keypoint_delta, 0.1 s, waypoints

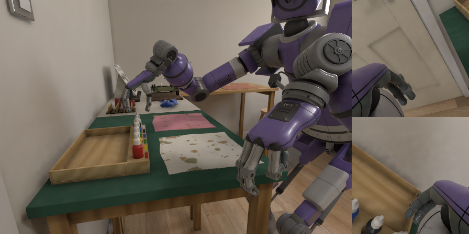R -141 152 687, -3 100 0, -99 -3 -17, 50, tips 15 14 124, 24 79 126, 7 80 126, -10 40 66. L 147 197 298, -1 100 -1, 86 1 51, 58, tips 15 -10 124, 24 -83 125, 6 -83 125, -10 -41 66. Base. Camera 259, -1 26 96, 100 3 0

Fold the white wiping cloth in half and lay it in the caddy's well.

R559492489510499501495501497t500496500i500503500m500503500r500500500 L476485566508501492489500509t500500500i500500500m500500500r500500500 B500500500
